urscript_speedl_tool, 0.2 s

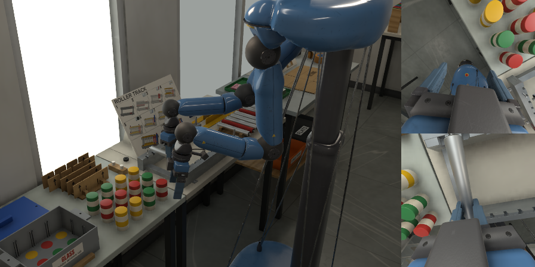R -106 984 1650, 1 100 0, 58 -1 81, 24. L -76 934 1344, -17 99 -3, -19 0 98, 94. Base. Camera 1081, 1 47 88, 100 -2 0

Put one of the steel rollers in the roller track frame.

speedl(in_tool([0.006, -0.088, 0.049, 0.00, 0.00, 0.00]), a=5) # right
rq_move(255) # right
speedl(in_tool([0.000, 0.000, 0.000, 0.00, 0.00, 0.00]), a=5) # left
rq_move(0) # left
set_base([0.000, 0.000, 0.00])
